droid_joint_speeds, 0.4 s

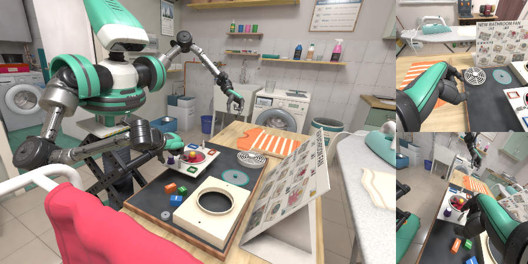R joints 36 43 -21 103 101 -85 -42, 435 -134 147, -19 32 -93, 18 94 28, 26, tips 15 18 124, 15 76 126, 6 43 74, -10 41 66, -22 39 59. L joints -5 132 -14 112 16 14 148, 516 317 215, 10 -57 -82, -98 -18 0, 18, tips 15 -24 125, 15 -70 126, 7 -43 74, -10 -40 66, -21 -39 60. Torso joints 235. Base. Camera 813 -636 498, -43 82 -38, 87 48 5

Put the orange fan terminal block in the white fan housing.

[0.29, -0.15, -0.15, -0.47, 0.07, -0.55, -1.21, 0.73, 0.000, 0.000, 0.000, 0.000, 0.000, 0.000, 0.000, 0.000, 0.000, 0.000, 0.000, 0.000, 0.000, 0.000, 0.000, 0.00, 0.00, 0.00, 0.00, 0.00, 0.00, 0.00, 0.82, 0.000, 0.000, 0.000, 0.000, 0.000, 0.000, 0.000, 0.000, 0.000, 0.000, 0.000, 0.000, 0.000, 0.000, 0.000, 0.000, 0.000, 0.000, 0.000]
